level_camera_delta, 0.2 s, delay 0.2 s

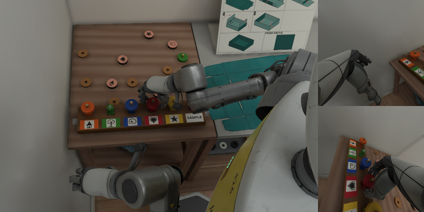R 44 872 532, 1 100 1, -90 0 43, 46, tips 14 20 134, 26 82 136, 7 82 135, -11 46 60. L -105 791 243, -3 94 35, 100 2 4, 104, tips 9 10 133, 25 -112 135, 6 -113 135, -11 -113 131. Base. Camera 1718, 6 86 51, 100 -7 0

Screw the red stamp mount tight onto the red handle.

R500499499498397500504t499498500i500502500m500501500r500497510 L499500500 B500500500
